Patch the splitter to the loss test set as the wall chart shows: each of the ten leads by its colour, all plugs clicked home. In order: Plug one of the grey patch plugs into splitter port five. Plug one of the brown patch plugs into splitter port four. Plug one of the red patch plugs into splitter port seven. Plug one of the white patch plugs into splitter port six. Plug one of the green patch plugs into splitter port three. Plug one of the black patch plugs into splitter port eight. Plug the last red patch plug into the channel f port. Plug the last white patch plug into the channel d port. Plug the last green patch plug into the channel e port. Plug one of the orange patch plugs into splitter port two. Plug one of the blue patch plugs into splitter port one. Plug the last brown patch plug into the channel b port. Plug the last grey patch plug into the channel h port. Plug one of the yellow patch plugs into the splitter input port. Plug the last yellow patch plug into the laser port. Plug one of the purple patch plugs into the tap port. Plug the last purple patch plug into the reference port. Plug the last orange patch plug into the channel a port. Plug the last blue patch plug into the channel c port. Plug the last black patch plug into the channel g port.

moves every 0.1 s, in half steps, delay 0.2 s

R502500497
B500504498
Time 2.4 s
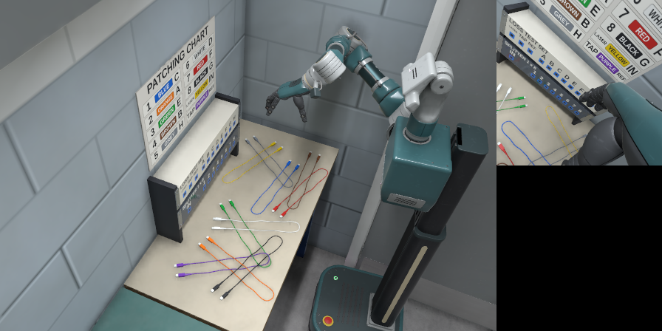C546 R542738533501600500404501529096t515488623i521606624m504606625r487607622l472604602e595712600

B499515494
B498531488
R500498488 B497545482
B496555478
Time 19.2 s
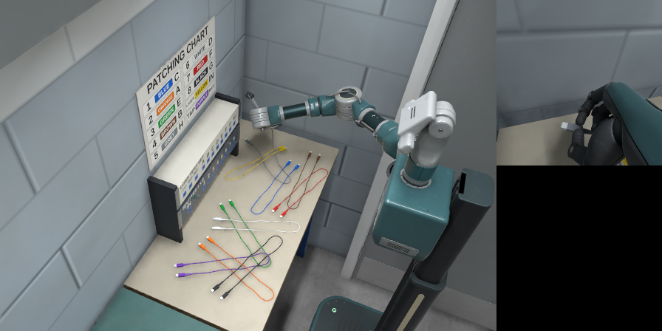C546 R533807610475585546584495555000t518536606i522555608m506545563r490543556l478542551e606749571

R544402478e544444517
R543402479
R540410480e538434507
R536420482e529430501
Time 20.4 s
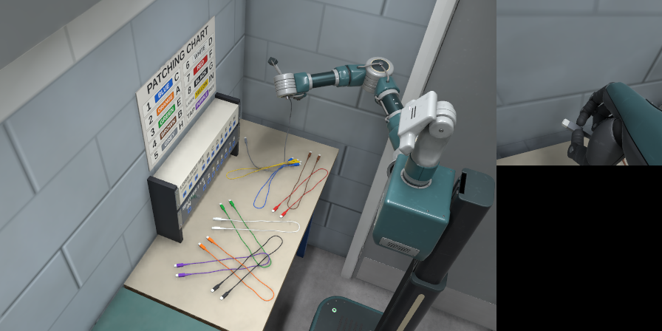C546 R550770603475585546584495555001t518535607i519555608m506546562r490543556l478542551e621726575

hold
R502504497
R501514498e500516500
R501528498e500530500
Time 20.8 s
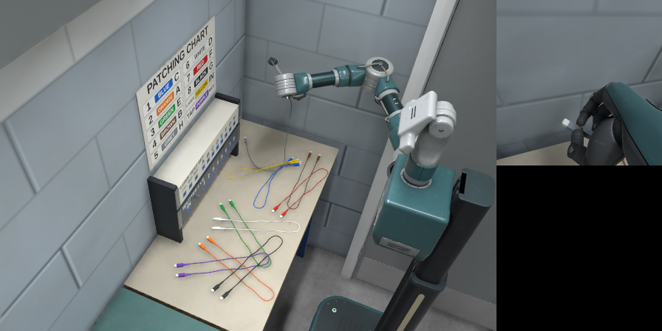C546 R550770603475585546584495554001t518535607i519555608m506546562r490543556l478542551e621727575

R501538498e500540500
R500548496e500544500
R500552496e500548500
R500548496e500550500
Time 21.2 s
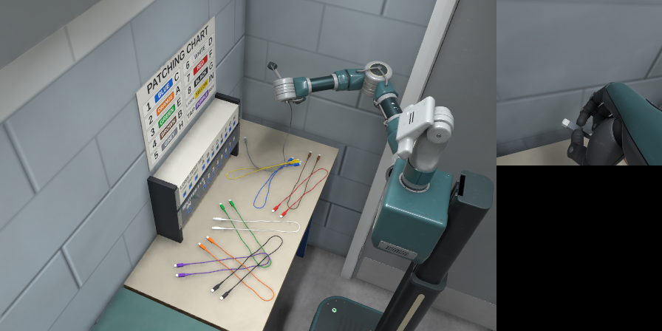C546 R550777604475585546584495554001t518535607i519555608m506546562r490543556l478542551e621734575

R502542497e502548501
R502540497e502544501
R501536498e502540501
R501534498e500538500
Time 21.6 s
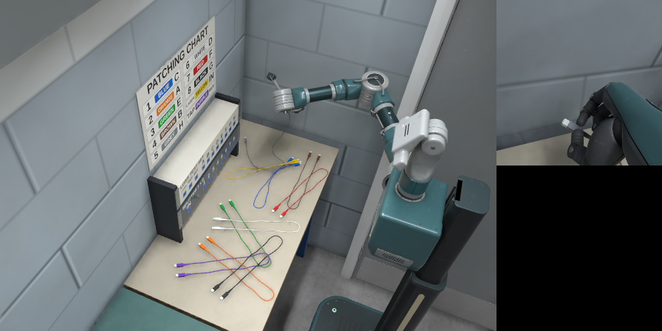C546 R550788603475585546584495555001t518535607i519555608m506546562r490543556l478542551e621744575

R501536498e500538500
R502534497e500538500
R502534497e500538500
R502536497e500540500
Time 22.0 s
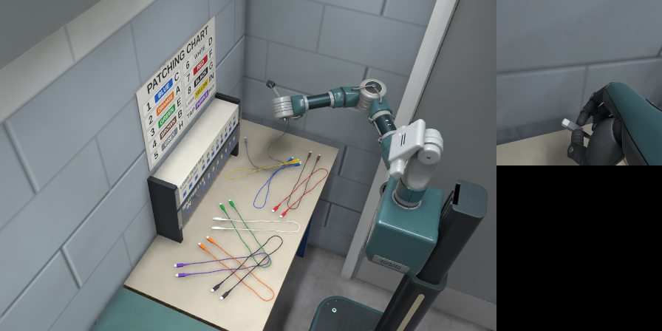C546 R550796604475585546584495554001t518535607i519555608m506546562r490543556l478542551e621752575

R499538497e500542500
R499540497e500542500
R501536498e500542500
R502526497e503538499
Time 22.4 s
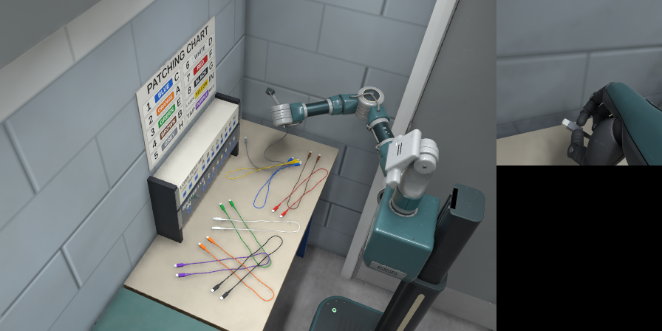C546 R550804603475585546584495554001t518535607i519555608m506546562r490543556l478542551e621760575

R502512497e503520499
Re500508500
hold
hold
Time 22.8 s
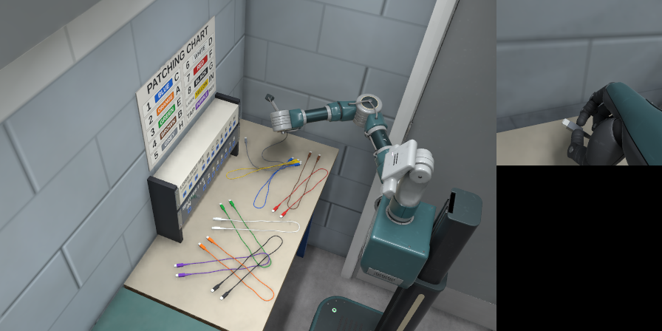C546 R550809603475585546584495555001t518535607i519555608m506546562r490543556l478542551e621765575

hold
R486500480500494500500e490490497
R471498459502488501500e477476491
R453498434503482499500e463464484
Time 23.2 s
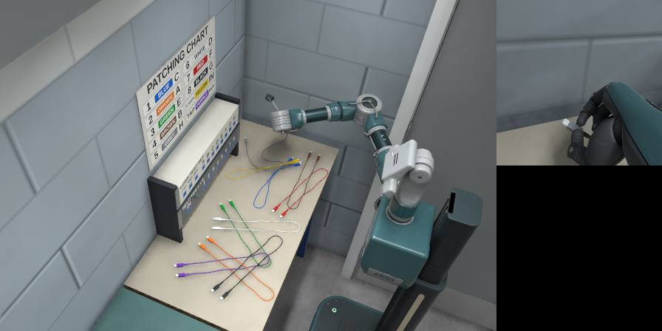C546 R550809603475585546584495555001t518535607i519555608m506546562r490543556l478542551e621765575

R443500421501480498500e451468480
R435500414501478498500e441466474
R433500410500476500500e440470471
R431500409500474500500e439480470
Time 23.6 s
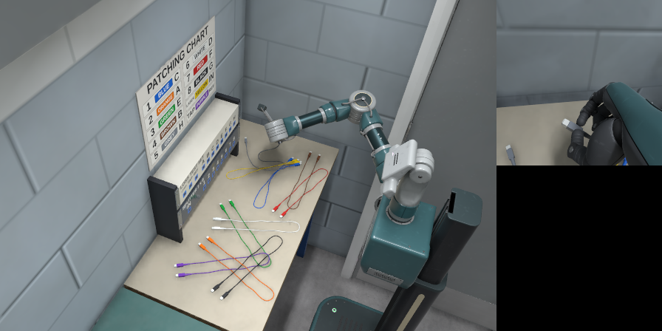C546 R537809587469585543574494567001t518535607i519555608m506546562r490543556l478542551e610757570

R433502410500474500500
R433502410501474498500
R431500409501474498500
R431500409500474500500
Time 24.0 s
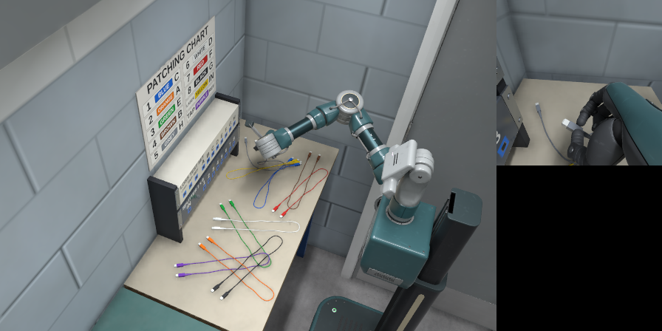C546 R522809568462585537560493579001t518535607i519555608m506546562r490543556l478542551e597754563

R432502412500476500500
R432506426500478500500
R437514446500480500500
R454518479500488500500i501494496m500500501
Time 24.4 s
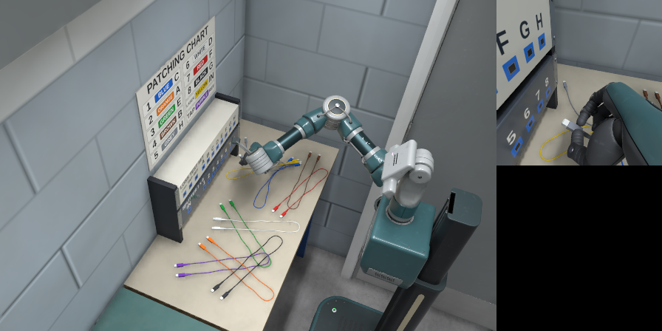C546 R508810552457585531547492588001t518535607i519555608m506546562r490543556l478542551e587753557

R471520506t501510495i502492496
R487514511t500508495i501493496
Rt500507496i501494497
hold
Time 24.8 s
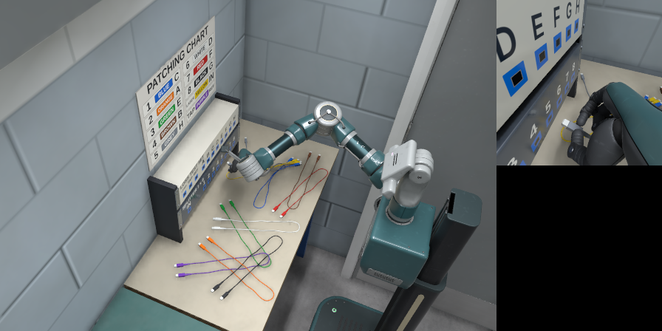C546 R499814549455585527541492591001t518535607i519555608m506546563r490543556l478542551e580756551

Rt501507496
R504500498
R517504491502498501500
R534512483502494501500
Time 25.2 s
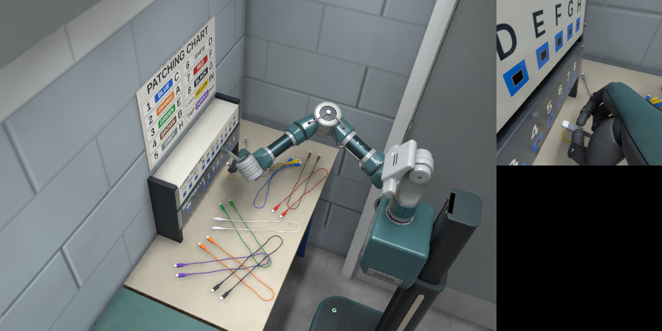C546 R499814549455585527541492591001t517535607i519555608m506546563r490543556l478542551e579756551

R542528474502484501500
R540546468502472501500t501508496i501494496
R536560468500464500500t501507496
R530564469500460500500t501509496i501493496e525518524
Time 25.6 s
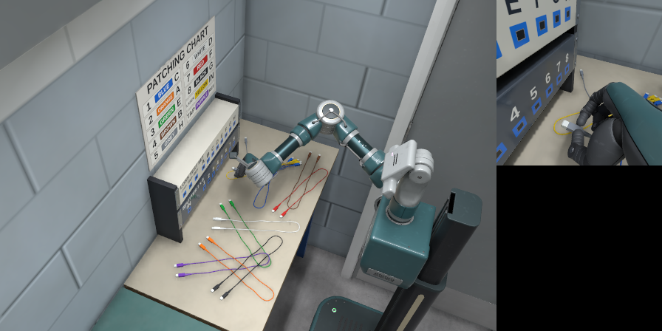C546 R505819545452584524533492594001t518535607i519555608m506546563r490543556l478542551e582757554

R523566474502464501500t501507496i501494496
R512564479502472501500
R503552490500484500500
R497538498i501494497
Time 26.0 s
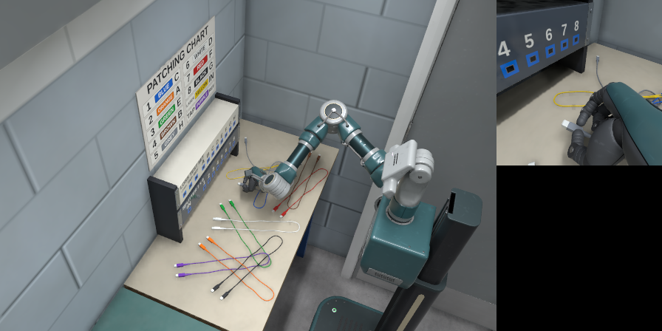C546 R511833539447584511507491599001t518535607i519555608m506546563r490543556l478542551e587761559

R496518500500498500500
hold
R501498498
hold
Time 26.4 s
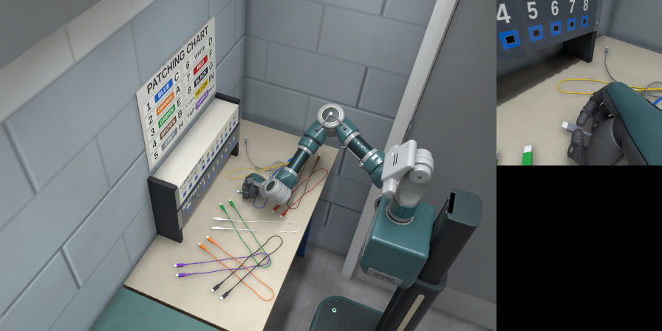C546 R510840538447584508502491600001t518535606i519555608m506546563r490543556l478542551e587765560

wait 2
R501502498t500506497i501495497
R501504498t500505497
Rt500504498i501496498
Rm500499501r500499501
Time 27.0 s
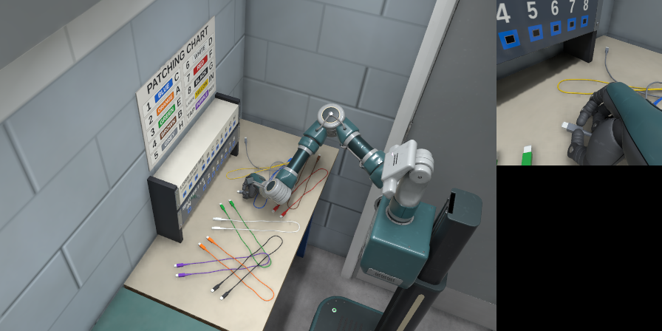C546 R510840539447584508502491600001t518535606i519556608m506546563r490543556l478542551e587765560

Ri501495497
Rt500505498
Rt500504499i501496498
Rt500501499i500499499
Rt500499500i500501500
Rt500498500i500502500
Rt500497500i500503500
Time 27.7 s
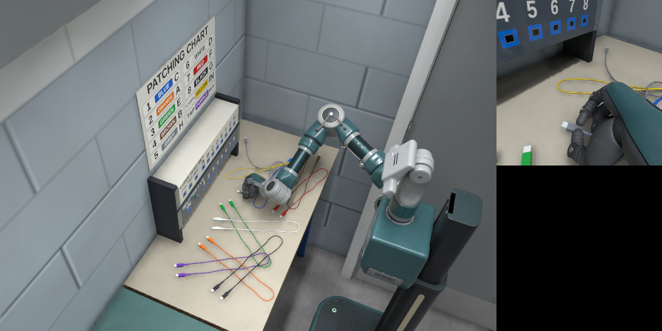C546 R510840539447584508502491600000t518535606i519556608m506545564r490542557l478542551e587765560

Rt500497500i500503500
Rt500497500i499503500
Rt499500500i499503500m500499505r500500503l500500503
Rm500499507r500499504l501498505
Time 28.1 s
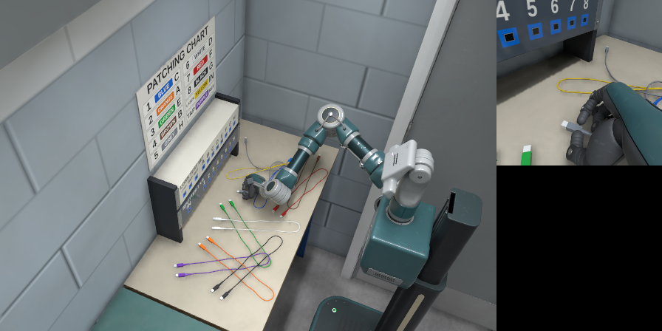C546 R510840539447584508502491600005t518532606i519559608m506545564r490542557l478542551e587765560

Rm500499507r500497505l501497504
Rm500500505r500497504l500498504
Rm500500502r500498503l500499504
Rm500500502r500500502l500500503
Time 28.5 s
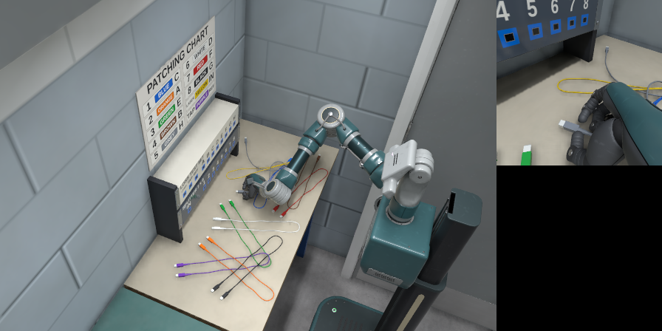C546 R510840539447584508502491600006t517532606i518562608m506543570r490541561l479540555e587765560

Rm500500502r500500502
hold
Rr500501502
hold
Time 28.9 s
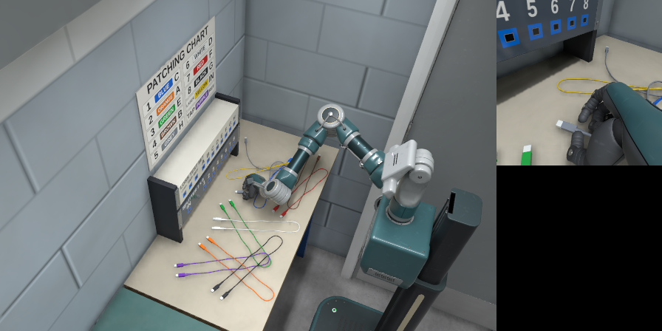C546 R510840539447584508502491600005t517532606i518562608m506543573r490539564l478539559e587765560

R502502497
hold
R499504497
hold
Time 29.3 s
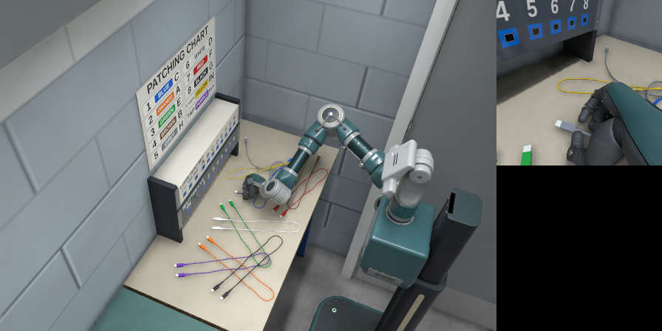C546 R510841538447584508502491600005t517532606i518562608m506543574r490540566l478539559e587766560

R501502498
Rt500500501
hold
hold
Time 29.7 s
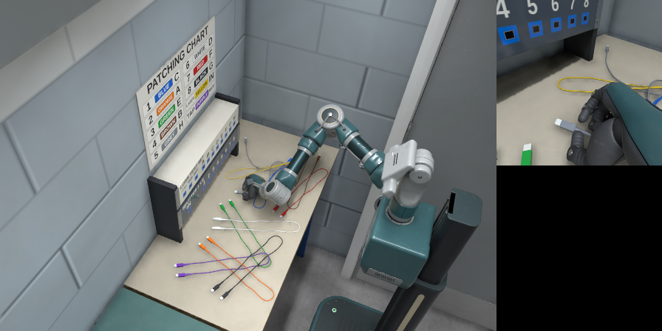C546 R510841538447584508502491600005t518532606i518562608m506543574r490540566l478539559e587766560

hold
hold
hold
R501502498
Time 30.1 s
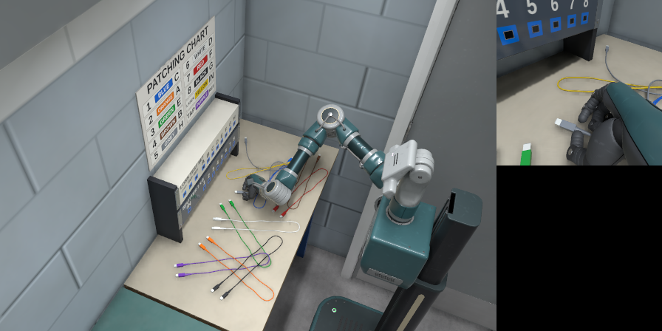C546 R510841538447584508502491600005t518533606i518562608m506543574r490540566l478539559e587766560

hold
hold
R495500497501504498500
R490498494501506498500t499499501
R488500493500508500500
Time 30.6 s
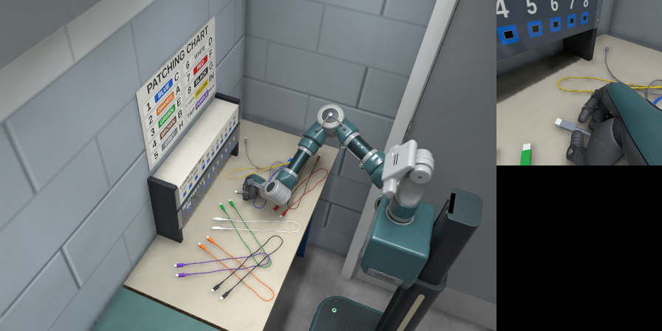C546 R510841538447584508502491600005t518533606i518562608m506543574r490540566l478539559e587766560

R490500494500508500500
R493502496
R497504498
hold
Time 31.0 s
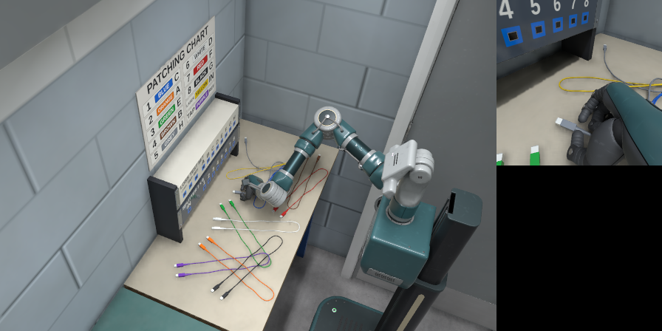C546 R508841538448585511507491599004t518533606i518562608m506543574r490540566l478539559e583767558

hold
Rt500503501i501495500
R499502497t500504501
Ri501494500
Rt499502500i500494499
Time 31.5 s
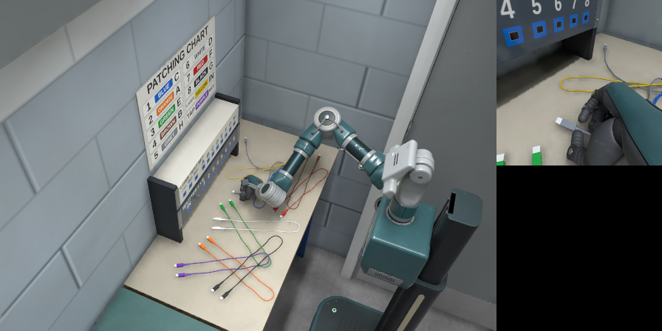C546 R508841538448585511507491599002t518535606i518559608m506543574r490540566l478539559e583767558

Rt499498500i500498499
Rt500502498i501495497m500500498r500500498l501500499
R501500498t500506497i502492495m500500497r500500497l501500497
Rt500507497i502491495m500500497
